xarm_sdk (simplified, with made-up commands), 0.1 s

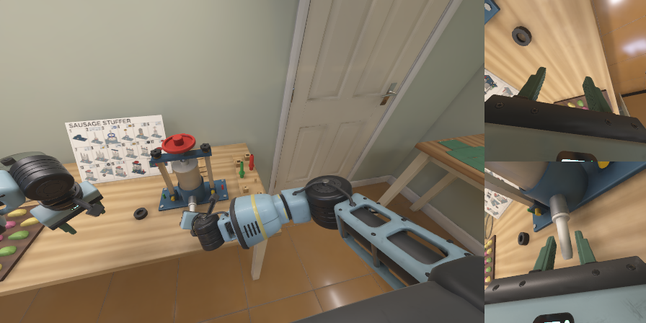R 548 96 819, 71 35 -61, 0 -87 -50, 33. L 519 377 930, 17 23 -96, -75 66 3, 64. Base. Head -12 40. Camera 176 -17 1365, 75 -16 -64, -21 -98 0
right.set_servo_cartesian([547.5, 95.8, 818.7, -140.6, -38.0, -26.6])
right.set_gripper_position(256)
left.set_servo_cartesian([519.2, 376.5, 930.3, 178.3, 16.5, -131.6])
left.set_gripper_position(498)
base.move(0.0, 0.0, 0.0)
head.move(-11.9, 39.9)

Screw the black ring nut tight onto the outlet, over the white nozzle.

right.set_servo_cartesian([532.9, 78.0, 832.9, -140.9, -38.0, -26.2])
left.set_servo_cartesian([545.9, 360.8, 905.7, 178.0, 19.9, -127.7])
base.move(0.2, 0.0, 0.0)
head.move(-12.0, 39.9)
